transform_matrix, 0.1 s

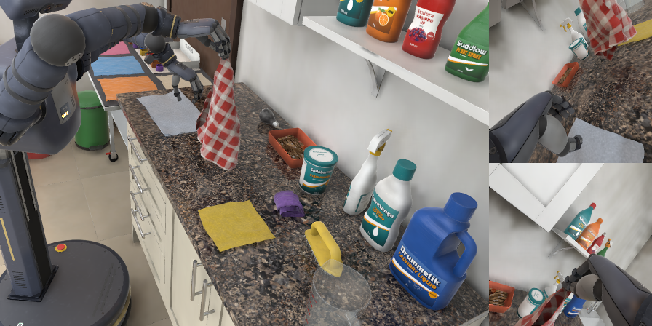R 573 1 1136, 67 4 -74, 74 5 67, 0, tips 14 48 124, 23 49 125, 4 51 127, -13 46 122, -27 49 110. L 449 268 856, 14 -3 -99, -97 21 -14, 44, tips 15 -18 124, 21 -76 125, 4 -76 125, -13 -76 121, -28 -79 109. Base. Camera 600 -1069 1509, 6 83 -56, 99 1 12
right matrix: -0.067 0.743 0.666 0.573 0.998 0.054 0.040 0.001 -0.006 0.667 -0.745 1.136; gripper: 0.000; thumb: 0.014 0.048 0.124; index: 0.023 0.049 0.125; middle: 0.004 0.051 0.127; ring: -0.013 0.046 0.122; little: -0.027 0.049 0.110
left matrix: -0.213 -0.967 0.137 0.449 -0.977 0.211 -0.028 0.268 -0.002 -0.140 -0.990 0.856; gripper: 0.044; thumb: 0.015 -0.018 0.124; index: 0.021 -0.076 0.125; middle: 0.004 -0.076 0.125; ring: -0.013 -0.076 0.121; little: -0.028 -0.079 0.109
base: 0.000 0.000 0.000

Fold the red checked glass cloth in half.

right matrix: -0.077 0.742 0.666 0.569 0.997 0.060 0.048 0.012 -0.005 0.668 -0.744 1.136; thumb: 0.020 0.081 0.106; index: 0.018 0.029 0.115; middle: 0.005 0.036 0.119; little: -0.028 0.050 0.110
left matrix: -0.213 -0.967 0.138 0.449 -0.977 0.212 -0.028 0.268 -0.002 -0.140 -0.990 0.857; index: 0.021 -0.077 0.125; middle: 0.005 -0.076 0.125
